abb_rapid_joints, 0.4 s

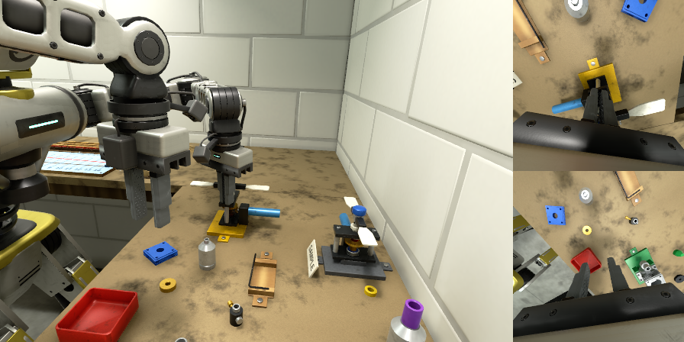R joints 140 42 -127 110 -56 80 -13, 393 -188 1020, 0 0 -100, 91 -41 0, 32. L joints 99 18 -94 87 97 -94 124, 460 53 939, 1 9 -100, -83 56 5, 5. Torso joints 346. Base. Camera 553 -536 1210, -5 94 -33, 100 6 3
T_ROB_R: MoveAbsJ [139.6,41.6,-126.7,110.0,-56.5,79.9,-12.5], vmax, fine, tool0;
T_ROB_R: g_MoveTo 32.0;
T_ROB_L: MoveAbsJ [99.4,17.8,-93.8,86.8,96.5,-94.5,124.2], vmax, fine, tool0;
T_ROB_L: g_MoveTo 5.2;
Set_torso [345.9];
Set_base [0.0,0.0,0.0];

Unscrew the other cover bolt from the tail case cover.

T_ROB_R: MoveAbsJ [139.6,41.5,-126.7,109.8,-56.4,80.0,-12.6], vmax, fine, tool0;
T_ROB_L: MoveAbsJ [100.0,18.1,-94.9,87.1,97.5,-93.4,154.3], vmax, fine, tool0;
T_ROB_L: g_MoveTo 20.2;
Set_base [0.1,0.0,0.0];
